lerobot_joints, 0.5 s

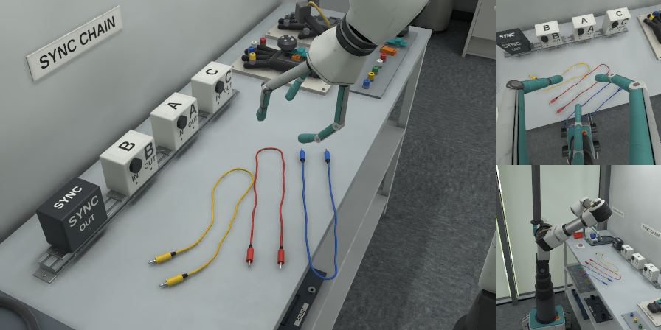R joints 130 27 -96 126 -88 89 46, 423 -31 240, 52 -8 -85, -54 -80 -25, 77, tips 0 -43 198, 40 22 200, -39 22 200. Torso joints 317. Base. Camera 90 590 714, 42 -64 -64, -83 -55 0
{"j1.pos": 129.8, "j2.pos": 26.8, "j3.pos": -95.8, "j4.pos": 126.5, "j5.pos": -88.2, "j6.pos": 89.5, "j7.pos": 45.6, "grip.pos": 44, "thumb_x.pos": 0.0, "thumb_y.pos": -43.1, "thumb_z.pos": 198.4, "index_x.pos": 39.5, "index_y.pos": 22.5, "index_z.pos": 199.6, "middle_x.pos": -39.5, "middle_y.pos": 22.5, "middle_z.pos": 199.6, "t1.pos": 316.8, "forward.pos": 0.0, "left.pos": 0.0, "turn_left.pos": 0.0}

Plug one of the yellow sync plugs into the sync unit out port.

{"j1.pos": 119.0, "j2.pos": 26.7, "j3.pos": -95.8, "j4.pos": 120.1, "j5.pos": -95.2, "j6.pos": 78.8, "j7.pos": 39.5, "grip.pos": 19, "thumb_x.pos": 0.0, "thumb_y.pos": -20.4, "thumb_z.pos": 168.0, "index_x.pos": 18.9, "index_y.pos": 10.5, "index_z.pos": 167.7, "middle_x.pos": -18.8, "middle_y.pos": 10.5, "middle_z.pos": 167.7, "t1.pos": 317.2, "forward.pos": 0.0, "left.pos": -0.3, "turn_left.pos": 0.0}
